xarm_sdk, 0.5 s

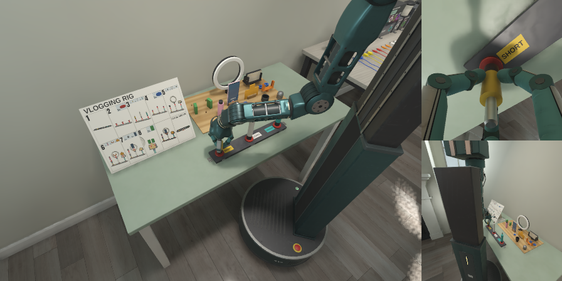R 417 40 67, 0 0 -100, -90 44 0, 20, tips 0 -18 151, 15 9 150, -17 10 151. Base. Camera 303 674 846, 16 -64 -76, -97 -24 0
arm.set_servo_cartesian([416.7, 40.3, 67.5, 180.0, 0.3, -115.9])
arm.set_gripper_position(114)
arm.move_thumb(0.0, -18.2, 151.0)
arm.move_index(14.8, 8.6, 150.4)
arm.move_middle(-16.7, 9.6, 151.0)
base.move(0.0, 0.0, 0.0)

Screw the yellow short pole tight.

arm.set_servo_cartesian([417.3, 40.9, 68.2, 179.8, 0.0, -176.7])
arm.set_gripper_position(24)
arm.move_thumb(0.0, -0.1, 140.7)
arm.move_index(-9.2, -4.5, 134.3)
arm.move_middle(10.5, -5.5, 132.9)
base.move(-0.2, 0.0, 0.0)
